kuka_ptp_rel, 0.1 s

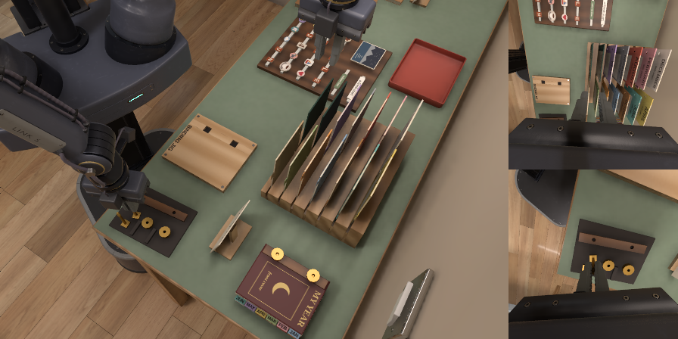R joints -19 51 0 116 -45 27 105, 378 -67 862, 0 0 -100, 68 73 0, 5. L joints 10 16 -3 89 -20 71 -72, 449 364 1112, 1 0 -100, 91 41 0, 18. Torso joints 583. Base. Camera 827 -42 1654, -41 26 -87, 56 83 -1

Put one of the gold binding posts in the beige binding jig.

R: PTP_REL {A1 -0.40, A2 -1.40, A3 1.38, A4 -0.07, A5 1.11, A6 1.99, A7 -1.08}
R: GRIP(0.0)
